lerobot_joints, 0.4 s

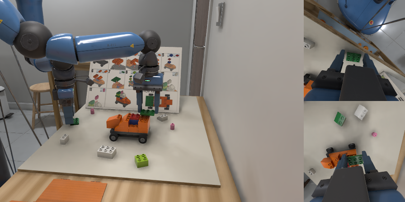R joints -28 41 54 0 -95 -67, 596 58 103, 0 0 -100, 100 8 0, 47. L joints -37 -16 117 0 -102 -114, 285 62 35, -1 0 -100, -49 87 0, 58. Torso joints 704. Base. Camera 743 -614 396, -18 92 -36, 98 20 1
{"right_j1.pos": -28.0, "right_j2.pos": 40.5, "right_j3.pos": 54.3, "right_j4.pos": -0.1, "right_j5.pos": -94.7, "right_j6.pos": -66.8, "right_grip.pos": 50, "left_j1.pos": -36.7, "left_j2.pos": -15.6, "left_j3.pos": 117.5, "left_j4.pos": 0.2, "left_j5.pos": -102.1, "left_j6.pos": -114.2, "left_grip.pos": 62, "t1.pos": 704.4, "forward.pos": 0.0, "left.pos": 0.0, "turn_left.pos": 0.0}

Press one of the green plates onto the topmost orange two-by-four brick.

{"right_j1.pos": -28.0, "right_j2.pos": 40.3, "right_j3.pos": 53.8, "right_j4.pos": -0.1, "right_j5.pos": -93.9, "right_j6.pos": -66.8, "right_grip.pos": 40, "left_j1.pos": -36.6, "left_j2.pos": -15.7, "left_j3.pos": 115.3, "left_j4.pos": 0.2, "left_j5.pos": -99.8, "left_j6.pos": -114.3, "left_grip.pos": 62, "t1.pos": 704.4, "forward.pos": 0.0, "left.pos": 0.0, "turn_left.pos": 0.0}
